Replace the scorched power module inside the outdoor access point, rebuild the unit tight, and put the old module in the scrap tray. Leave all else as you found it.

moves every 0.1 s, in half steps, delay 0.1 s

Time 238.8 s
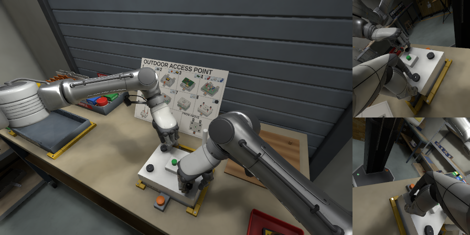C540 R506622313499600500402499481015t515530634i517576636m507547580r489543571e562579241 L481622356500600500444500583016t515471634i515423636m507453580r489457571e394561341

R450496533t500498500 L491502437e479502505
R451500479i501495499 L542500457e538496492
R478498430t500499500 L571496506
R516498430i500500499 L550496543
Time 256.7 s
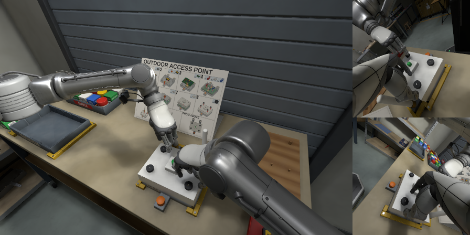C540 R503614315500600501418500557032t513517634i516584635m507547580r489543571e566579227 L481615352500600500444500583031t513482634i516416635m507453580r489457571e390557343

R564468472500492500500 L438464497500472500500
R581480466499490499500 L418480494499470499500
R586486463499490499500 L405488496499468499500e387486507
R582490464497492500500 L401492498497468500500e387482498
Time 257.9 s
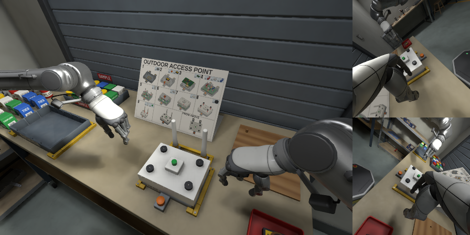C540 R532607304499600501412499547032t513517634i516584635m507547580r489543571e571562208 L444607351500600500412500547031t513482634i516416635m507453580r489457571e339547343

hold
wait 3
R497500497
hold
hold
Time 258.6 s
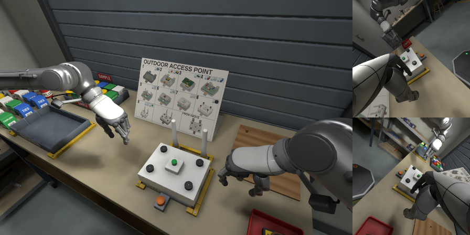C540 R532607303500600501412499547032t513517634i516584635m507547580r489543571e571562208 L444607351500600500412500547031t513482634i516416635m507453580r489457571e339547343

hold
hold
hold
hold
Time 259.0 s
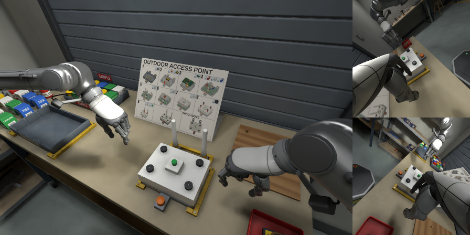C540 R532607303500600501412499547032t513517634i516584635m507547580r489543571e571562208 L444607351500600500412500547031t513482634i516416635m507453580r489457571e339547343

hold
hold
hold
hold
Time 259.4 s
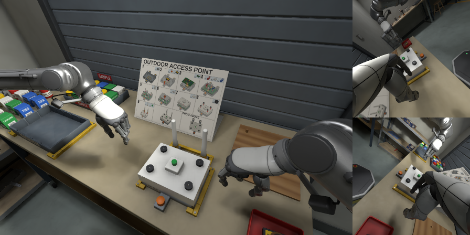C540 R532607303500600501412499547032t513517634i516584635m507547580r489543571e571562208 L444607351500600500412500547031t513482634i516416635m507453580r489457571e339547343

done
